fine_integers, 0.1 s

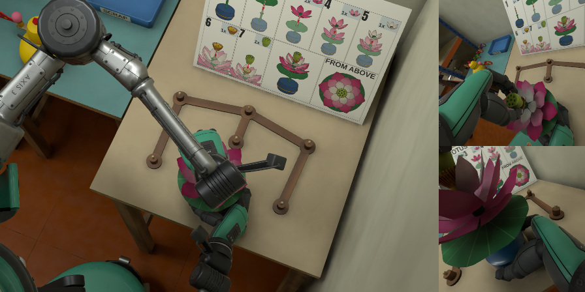R 442 246 28, -28 80 -53, 95 32 0, 84, tips 16 -4 124, 24 96 126, 7 96 125, -10 43 56, -22 42 51. L 438 253 209, 0 0 -100, 12 -99 0, 27, tips 15 -26 125, 24 -68 126, 6 -68 126, -10 -40 66, -22 -39 59. Base. Camera 378 -141 1343, 7 35 -93, 99 -17 1
44180,24569,2777,-12883,-17998,-7133,8418,1593,-359,12411,2441,9565,12561,659,9554,12549,-996,4292,5559,-2202,4173,5052,43799,25328,20915,31316,1906,30,2683,1521,-2591,12456,2401,-6773,12558,599,-6774,12576,-1002,-4044,6612,-2166,-3914,5919,0,0,0

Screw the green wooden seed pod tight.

44113,24503,2546,-12846,-18073,-7099,6965,1207,2037,12495,2350,8429,12685,684,8451,12529,-1027,4230,5587,-2148,4132,5079,43830,25330,20913,31359,-1007,-48,1050,1627,-3802,12054,2301,-6236,12361,599,-6246,12284,-1003,-4044,6464,-2123,-3902,5874,0,16,-4
